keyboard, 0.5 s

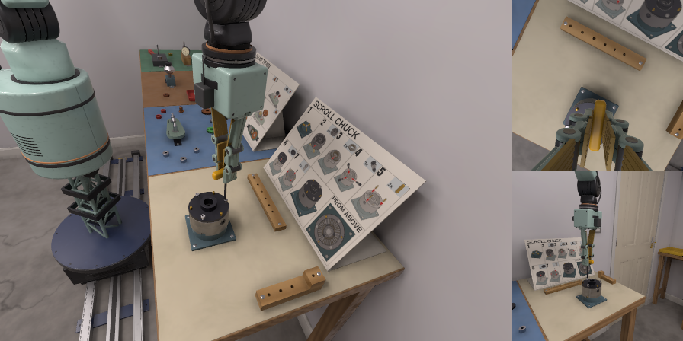R -35 360 447, 0 100 0, 64 0 -77, 14. Base. Camera 1419, 6 62 78, 100 -9 0

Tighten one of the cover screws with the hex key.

> q44 x4
